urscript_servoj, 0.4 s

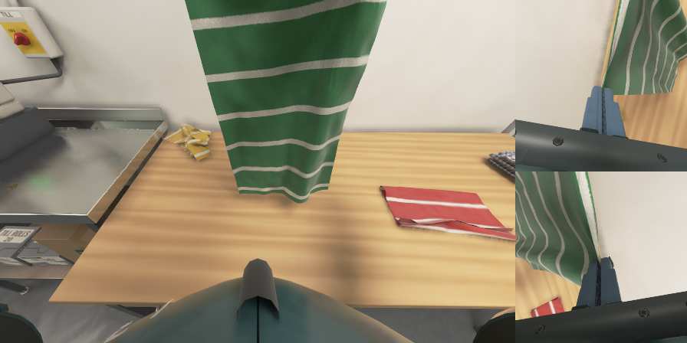R joints 133 33 -71 96 -88 102 -27, 434 -119 1340, 72 10 -69, 69 0 72, 3. L joints 128 41 -70 95 -78 85 -36, 448 111 1339, 63 -44 -64, -71 1 -71, 2. Torso joints 348. Base. Head 0 43. Camera 112 1 1281, 73 0 -68, 0 -100 0
servoj([2.3242, 0.5834, -1.2471, 1.6732, -1.5414, 1.7791, -0.4746]) # right
rq_move(249) # right
servoj([2.2369, 0.7211, -1.2235, 1.6643, -1.3607, 1.4800, -0.6370]) # left
rq_move(251) # left
set_torso([0.348])
set_base([0.000, 0.000, 0.0000])
set_head([0.0015, 0.7519])

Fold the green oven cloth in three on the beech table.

servoj([2.3231, 0.5813, -1.2487, 1.6696, -1.5427, 1.7799, -0.4718]) # right
rq_move(251) # right
servoj([2.2356, 0.7233, -1.2257, 1.6633, -1.3645, 1.4811, -0.6375]) # left
rq_move(255) # left
set_base([0.000, -0.064, -0.0040])
